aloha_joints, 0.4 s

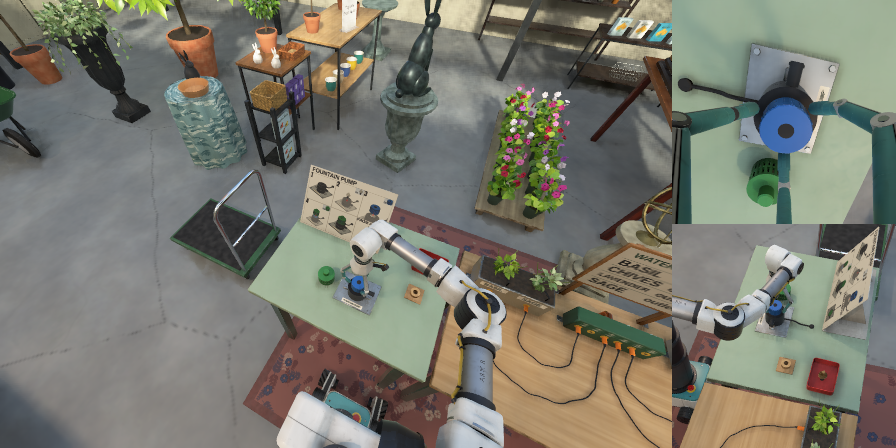R joints 80 5 -91 75 -99 86 89, 478 137 92, 0 0 -100, -95 33 0, 66, tips 0 -39 199, 34 19 199, -34 19 199. Torso joints 452. Base. Camera 28 28 1107, 54 25 -80, 43 -90 0
[1.396, 0.091, -1.585, 1.312, -1.729, 1.505, 1.559, 0.38, 0.000, -0.039, 0.199, 0.034, 0.019, 0.199, -0.034, 0.019, 0.199, 0.452, 0.000, 0.000, 0.000]

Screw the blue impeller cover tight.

[1.422, 0.089, -1.621, 1.315, -1.700, 1.477, 0.594, 0.38, 0.000, -0.040, 0.199, 0.034, 0.020, 0.199, -0.034, 0.020, 0.199, 0.452, 0.000, 0.000, 0.000]
